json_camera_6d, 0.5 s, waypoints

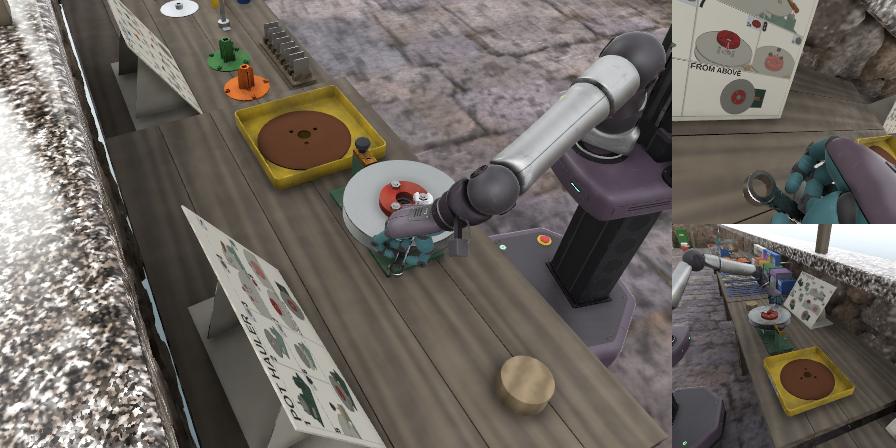R 118 67 996, -4 67 74, -95 -27 18, 9, tips 19 32 105, 17 68 107, 6 43 74, -10 40 66, -21 39 60. Base. Camera 1674, 1 -68 -73
{"arm": {"position": [0.118, 0.067, 0.996], "rotation": [-0.320, 0.692, -0.647, -0.946, -0.265, 0.185], "gripper": 0.009, "thumb": [0.019, 0.032, 0.105], "index": [0.017, 0.068, 0.107], "middle": [0.006, 0.043, 0.074], "ring": [-0.010, 0.040, 0.066], "little": [-0.021, 0.039, 0.060]}, "base": [0.000, 0.000, 0.000]}

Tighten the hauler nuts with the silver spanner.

{"arm": {"position": [0.120, 0.053, 0.996], "rotation": [-0.317, 0.692, -0.648, -0.946, -0.280, 0.164], "gripper": 0.014, "thumb": [0.018, 0.027, 0.106], "index": [0.017, 0.068, 0.107], "middle": [0.006, 0.044, 0.074], "ring": [-0.010, 0.040, 0.066], "little": [-0.021, 0.039, 0.059]}, "base": [0.000, 0.000, 0.000]}
